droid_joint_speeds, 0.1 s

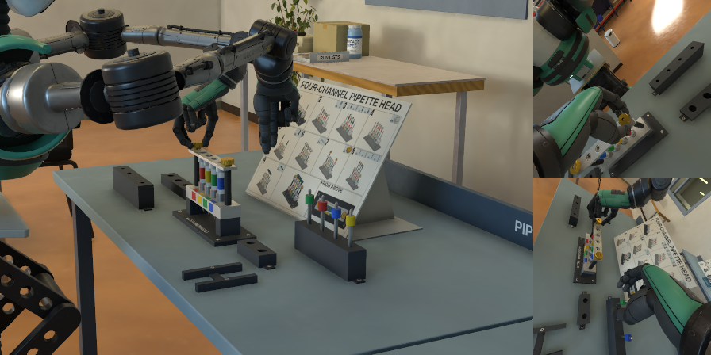R joints 122 71 -104 108 116 -62 -26, 485 -218 219, 0 1 -100, 51 86 1, 37, tips 15 20 125, 24 73 126, 6 73 125, -10 40 66, -21 39 59. L joints 110 17 -103 69 127 -114 -138, 469 82 166, 1 0 -100, 98 -21 1, 17, tips 14 -31 124, 24 -62 125, 7 -63 125, -10 -43 56, -22 -42 51. Torso joints 231. Base. Camera -207 -1621 548, 43 87 -24, 90 -44 0

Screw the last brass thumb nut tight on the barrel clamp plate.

[-0.01, 0.00, -0.01, 0.00, 0.00, 0.01, 0.00, 0.61, 0.000, 0.000, 0.000, 0.000, 0.000, 0.000, 0.000, 0.000, 0.000, 0.000, 0.000, 0.000, 0.000, 0.000, 0.000, 0.17, -0.14, -0.31, 0.02, 0.01, 0.04, -0.46, 0.98, 0.000, 0.000, 0.000, 0.000, 0.000, 0.000, 0.000, 0.000, 0.000, 0.000, 0.000, 0.000, 0.000, 0.000, 0.000, 0.003, 0.000, 0.000, 0.00]
